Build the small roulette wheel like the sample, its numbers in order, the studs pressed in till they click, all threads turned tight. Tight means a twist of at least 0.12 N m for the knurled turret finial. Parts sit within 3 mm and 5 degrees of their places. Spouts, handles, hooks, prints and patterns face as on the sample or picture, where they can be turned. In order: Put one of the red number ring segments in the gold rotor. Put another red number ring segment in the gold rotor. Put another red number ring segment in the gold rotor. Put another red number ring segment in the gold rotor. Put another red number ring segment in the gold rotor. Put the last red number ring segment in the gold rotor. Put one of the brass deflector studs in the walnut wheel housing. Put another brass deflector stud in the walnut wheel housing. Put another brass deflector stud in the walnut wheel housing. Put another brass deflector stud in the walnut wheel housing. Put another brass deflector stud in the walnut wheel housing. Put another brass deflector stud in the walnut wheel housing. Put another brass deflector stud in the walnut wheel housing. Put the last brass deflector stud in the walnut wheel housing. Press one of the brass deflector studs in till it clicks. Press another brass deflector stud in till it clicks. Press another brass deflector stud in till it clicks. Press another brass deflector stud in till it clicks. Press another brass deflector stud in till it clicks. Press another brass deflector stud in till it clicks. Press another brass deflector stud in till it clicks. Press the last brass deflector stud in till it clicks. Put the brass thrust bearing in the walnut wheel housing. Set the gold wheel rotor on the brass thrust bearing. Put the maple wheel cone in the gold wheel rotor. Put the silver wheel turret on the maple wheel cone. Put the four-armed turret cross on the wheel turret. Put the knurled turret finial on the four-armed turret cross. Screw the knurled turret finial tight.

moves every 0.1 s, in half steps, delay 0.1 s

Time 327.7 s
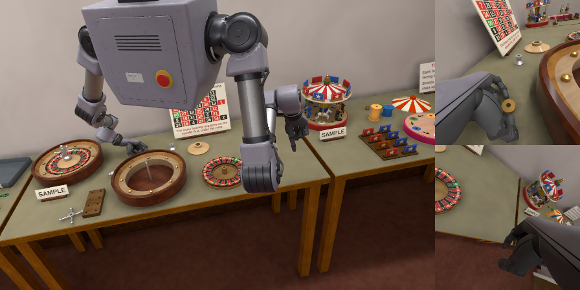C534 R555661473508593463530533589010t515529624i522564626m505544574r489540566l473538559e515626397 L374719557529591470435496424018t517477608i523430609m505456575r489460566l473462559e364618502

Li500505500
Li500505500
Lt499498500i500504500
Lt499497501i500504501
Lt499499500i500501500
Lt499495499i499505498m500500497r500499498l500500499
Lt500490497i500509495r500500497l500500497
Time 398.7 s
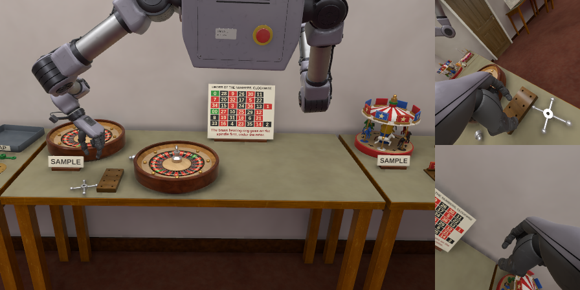C525 R590580638513598515502484599010t515529624i522564626m505544574r489540566l473538559e576595554 L383658559500600502404499527021t515478624i523428626m505456574r489460566l473462560e384569502

hold
hold
hold
hold
hold
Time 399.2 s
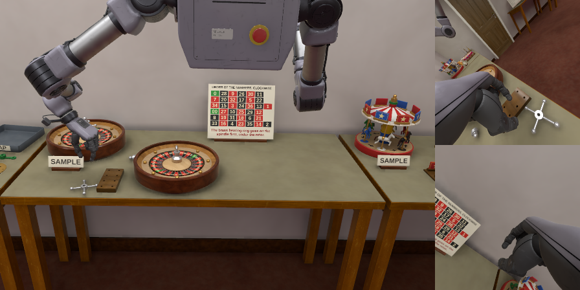C525 R589580639513598515501484599010t515529624i522564626m505544574r489540566l473538559e577595554 L382658558500600502404499526021t515478624i523428626m505456574r489460566l473462560e384569502

L486518487499502498500
L471536472496502497500
L469558469495502496500
L475568475496502497500
L488562486497502499500
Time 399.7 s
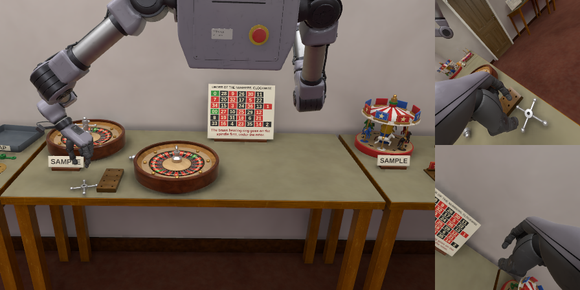C525 R589580639513598516501484599010t515529624i522564626m505544574r489540566l473538559e577595554 L377667553502600500404502528021t515478624i523428626m505456574r489460566l473462560e390578507

L494546494
L497530499
L500520500498500501500
L500510500
hold
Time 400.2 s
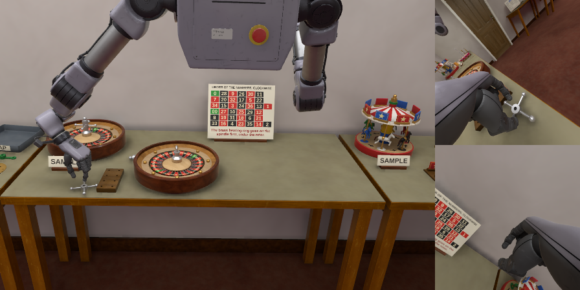C525 R589580639513598516501484599010t515529624i522564626m505544574r489540566l473538559e577595554 L376677551503600499404503528021t515478624i523428626m505456574r489460566l473462560e396583514

hold
hold
hold
L511514499
L521528498
L521534500502500499500
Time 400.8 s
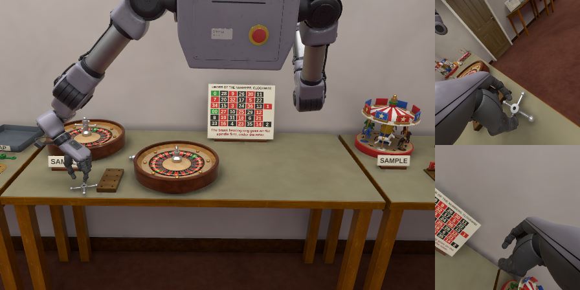C525 R589580639513598516501484599010t515529624i522564626m505544574r489540566l473538559e577595554 L377679551502600499404503528021t515478624i523428626m505456574r489460566l473462560e397585515

L510532501
L501524502
L500516500
hold
hold
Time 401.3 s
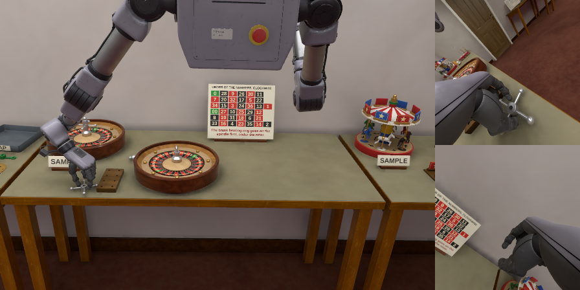C525 R589580639513598516501484599010t515529624i522564626m505544574r489540566l473538559e577595554 L379685551503600499404503528021t515478624i523428626m505456574r489460566l473462560e401587521

L500500500
hold
Lt500498500i500503500
Lt500495500i500506500
Li500506500
Lt500496500i500507499
Lt500496500i500507499
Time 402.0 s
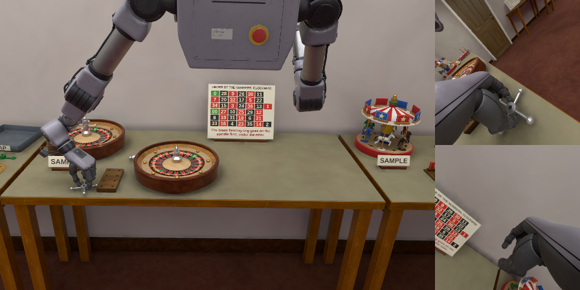C525 R589580639513598516501484599010t515529624i522564626m505544574r489540566l473538559e577595554 L379685551503600499404503528014t515474624i522434626m505456574r489460566l473462560e401587521

hold
Lt499500500i500501500
Lt501494498i500506498m500500499r500500499l500500499
Lt501487497i499512496m500500497r500500497l500500497
Lt502483495i499516494
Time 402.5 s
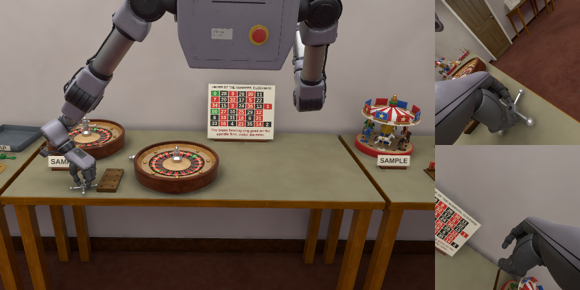C525 R589580639513598516501484599010t515529624i522564626m505544574r489540566l473538559e577595554 L379685551503600499404503528010t515472624i522438625m505456574r489460565l473462559e401587521

L500500500m500500497r500500497
Lt503483495i499516494m500500497r500500497l500500498
Lm500500497l500500498
Lt504484496m500500497r500500497l500500498
Lm500500497l500500498
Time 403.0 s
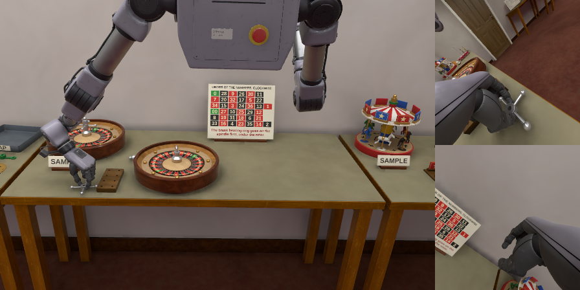C525 R589580639513598516501484599010t515529624i522564626m505544574r489540566l473538559e577595554 L379685551503600499404503528008t513471624i522439625m505456569r489460561l473462556e401587521

L500496500t505484495m500500497r500499497l500499498
L498480501
L498456501m500500497r500499498l500499498
L501430502500498500500t505487496i499514495r500499498l500499498
L512412505500496500500t504489497i499512496m500499498l500499498
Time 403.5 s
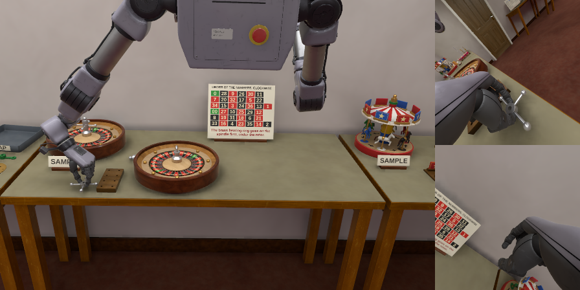C525 R589580639513598516501484599010t515529624i522564626m505544574r489540566l473538559e577595554 L379679552502600499404502528008t514470624i522439625m505456564r488458557l473461553e395583511

L538416516500490500500t504487496i499514495r500499499
L567424527501484497500t504484496i499515495
L587444535501480497500t504483495i499516494
L596456539501480497500
L597466541501480497500
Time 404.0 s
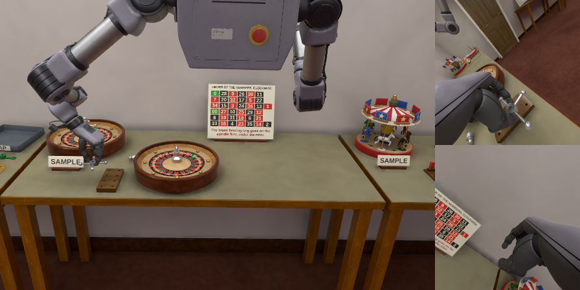C525 R589580639513598515501484599010t515529624i522564626m505544574r489540566l473538559e577595554 L394660557502600499401502517008t515471624i522439625m505455563r488457556l472460551e386571498

L598470543501480497500
L598474543499480498500
L601476543500480500500
L602478542502480499500
L600478542502482499500
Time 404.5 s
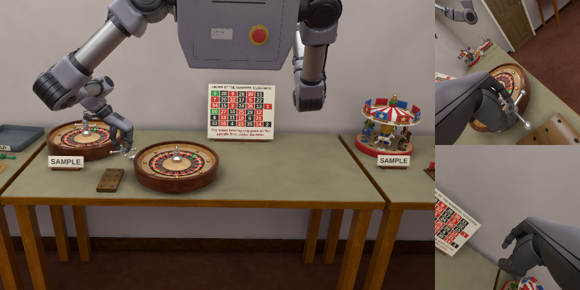C525 R589580639513598516501484599010t515529624i522564626m505544574r489540566l473538559e577595554 L420653569502600500400502499008t515471624i522439625m505455563r488457556l472460551e396581495

L600480542500482500500
L601482543500480500500
L601484543501480497500
L597486541502480499500
L589490538500482500500
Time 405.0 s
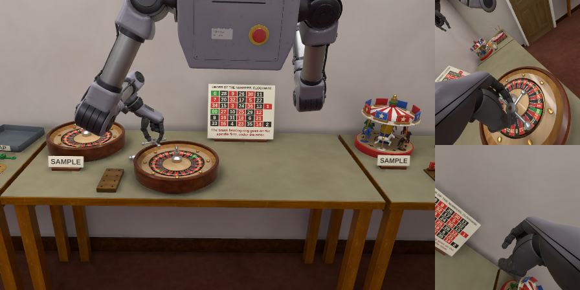C525 R589580639513598516501484599010t515529624i522564626m505544574r489540566l473538559e577595554 L447648580503600501402503481008t515471624i522439625m505455563r488457556l472460551e426600498

L579494532500484500500
L553506522500488500500
L529516512500492500500
L511518503500496500500
L503514501
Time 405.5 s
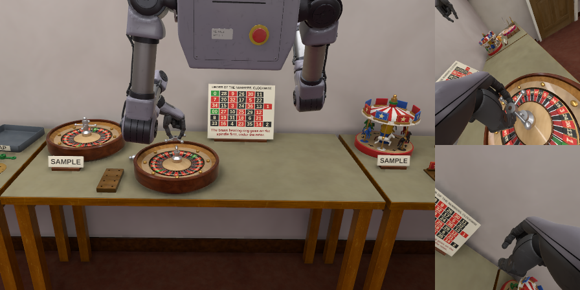C525 R589580639513598516501484599010t515529624i522564626m505544574r489540566l473538559e577595554 L462649586503600500405503470008t515471624i522439625m505455563r488457556l472460551e446605502

L500508500
hold
hold
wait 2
L499508498497498504500
L499516498497498506500
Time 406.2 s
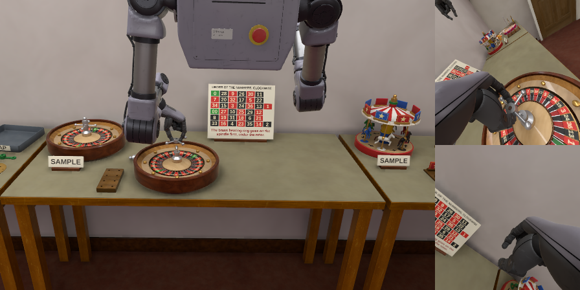C525 R589580639513598516501484599010t515529624i522564626m505544574r489540566l473538559e577595554 L461651586502600500405502469008t515471624i522439625m505455563r488457556l472460551e447605502

L500516500
L500510500
L501508502
L502508504
L502506504
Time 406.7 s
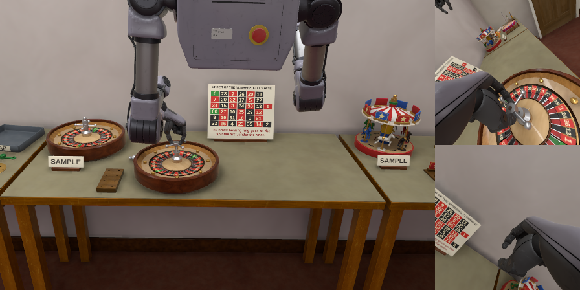C525 R589580639513598516501484599010t515529624i522564626m505544574r489540566l473538559e577595554 L462655586500600499405500468008t515471624i522439625m505455563r488457556l472460551e449605503

L501506502t505484495
L500508500
L500508500
hold
hold
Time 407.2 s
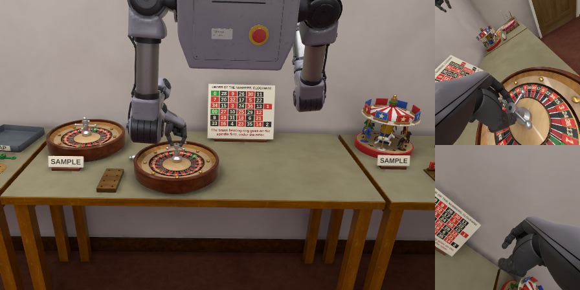C525 R589580639513598516501484599010t515529624i522564626m505544574r489540566l473538559e577595554 L462657586500600499405500468008t515471624i522439625m505455563r488457556l472460551e449605503

hold
L500506500500494500500
L500514500500490500500
L500516500500488500500
L500516500500488500500
L497514499500488500500
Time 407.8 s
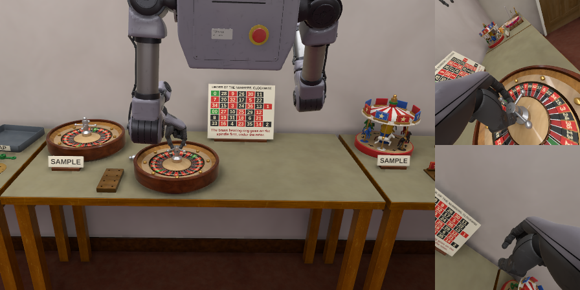C525 R589580639513598516501484599010t515529624i522564626m505544574r489540566l473538559e577595554 L462660586500600499408500461008t516471624i522439625m505455563r488457556l472460551e450605501

L499512498500490500500
L500506500501494502500
hold
hold
hold
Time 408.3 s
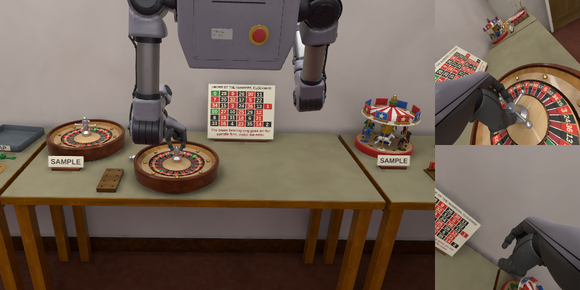C525 R589580639513598516501484599010t515529624i522564626m505544574r489540566l473538559e577595554 L462661586500600500410500456008t516471624i522439625m505455563r488457556l472460551e451605500

L500502500t502492498i499509497
Lt500501500i500501500
Li500499500
Li500499500
Lt501500500i500499500
Lt500501500i500499500
Lt500505500i500495500m500500501
Lt500506500i501492500m500501505r500502505l500501504
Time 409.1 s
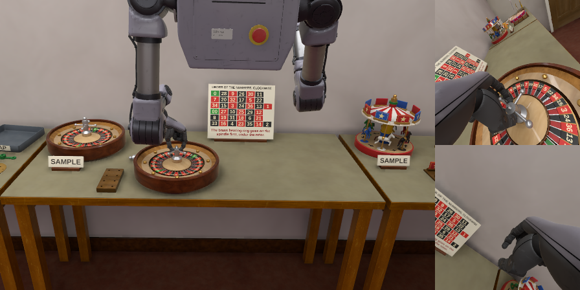C525 R589580639513598516501484599010t515529624i522564626m505544574r489540566l473538559e577595554 L462662586500600500410500456013t516473624i522436626m505455563r488457556l472460551e451605500

Lt500504500i501494500m500500506r500501505l501502505
Lt500501500m500500506r500500506l501502506
Lm500500506r500501505l500501504
Lm500501505r500501505l500500503
Lr500501503
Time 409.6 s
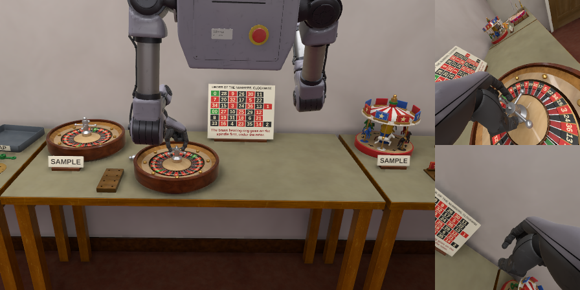C525 R589580639513598516501484599010t515529624i522564626m505544574r489540566l473538559e577595554 L462662586500600500410500456020t515478624i523429626m505456572r489459563l473462558e451605500

Ll500500501
Lm500500501
L500488500t499502500i500498500r500500501
L500468500
L494456501498494496500t500502500
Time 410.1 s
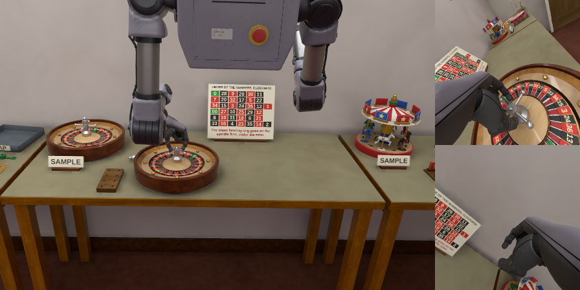C525 R589580639513598516501484599010t515529624i522564626m505544574r489540566l473538559e577595554 L462659586500600500410500456021t515479624i523428626m505457574r489460566l473462559e451605500

L485456506495486491500
L473470510492478489500
L462486514491470487500
L457500517491466484500
L452504517490466482500
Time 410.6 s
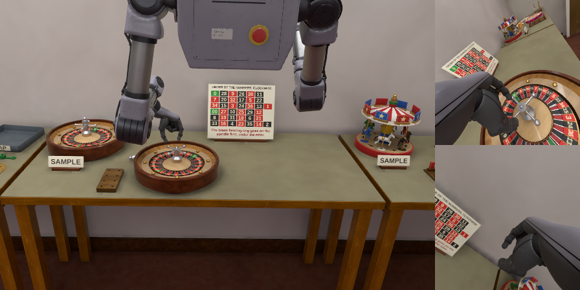C525 R589580639513598516501484599010t515529624i522564626m505544574r489540566l473538559e577595554 L455652589511599494422505438023t515480624i523427626m505457574r489460566l473462559e436603499

L450506518490466482500
L447506520491466484500
L449508519491468484500
L449508519491468484500
L446510518491466484500
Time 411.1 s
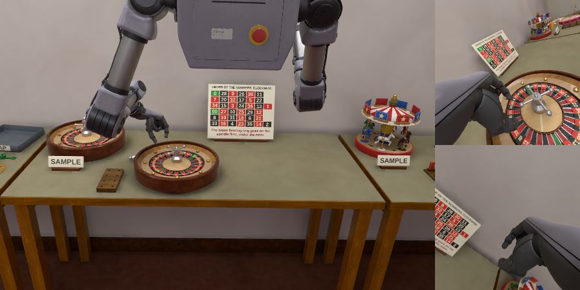C525 R589580639513598516501484599010t515529624i522564626m505544574r489540566l473538559e577595554 L442654594528596491445509417023t515480624i523427626m505457574r489460566l473462559e419597499

L446510518491466484500
L448510517490466485500
L447510520490466485500
L449512519491466484500
L450514516491468484500
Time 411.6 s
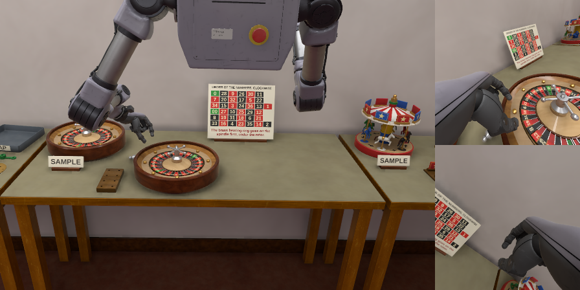C525 R589580639513598516501484599010t515529624i522564626m505544574r489540566l473538559e577595554 L428656599545589494475506403023t515480624i523427626m505457574r489460566l473462559e409592501

L450516516491466484500
L448514517492466486500
L448516517490466485500
L452518517490466485500
L454524516491466484500
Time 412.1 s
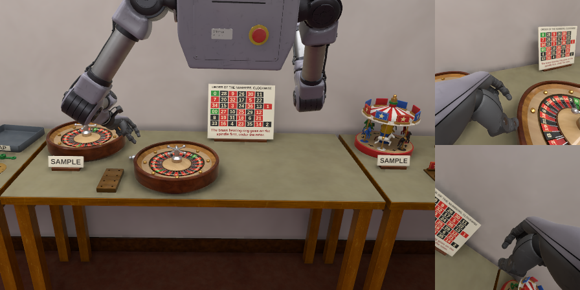C525 R589580639513598516501484599010t515529624i522564626m505544574r489540566l473538559e577595554 L415660604558581503507499400023t515480624i523427626m505457574r489460566l473462559e404590505

L457528512491468484500
L461536512491470487500
L471548509492474489500
L484554504495482491500
L494548501498490496500
